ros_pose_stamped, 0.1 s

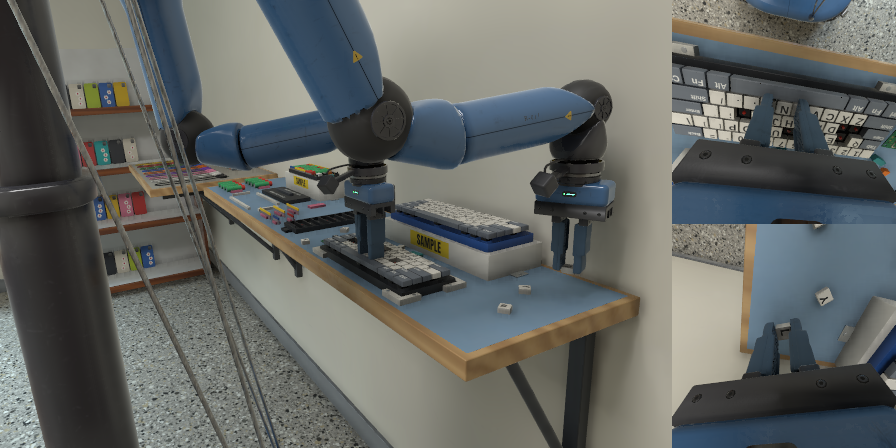R 550 -258 55, 0 0 -100, -39 92 0, 17. L 365 7 42, 0 0 -100, 0 100 0, 28. Base. Camera -61 -722 319, 43 87 -26, 89 -45 -6
right_pose: {position: {x: 0.5503, y: -0.2578, z: 0.0550}, orientation: {x: 0.197, y: -0.980, z: -0.001, w: 0.001}}
right_gripper: {position: 0.0173}
left_pose: {position: {x: 0.3650, y: 0.0071, z: 0.0419}, orientation: {x: -0.002, y: -1.000, z: 0.000, w: 0.000}}
left_gripper: {position: 0.0276}
base: {forward: 0.0000, left: 0.0000, turn_left: 0.000}

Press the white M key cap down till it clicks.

right_pose: {position: {x: 0.5522, y: -0.2584, z: 0.0547}, orientation: {x: 0.197, y: -0.980, z: -0.001, w: 0.001}}
right_gripper: {position: 0.0134}
left_pose: {position: {x: 0.3660, y: 0.0073, z: 0.0357}, orientation: {x: -0.002, y: -1.000, z: 0.000, w: 0.001}}
left_gripper: {position: 0.0275}
base: {forward: 0.0002, left: -0.0001, turn_left: 0.000}
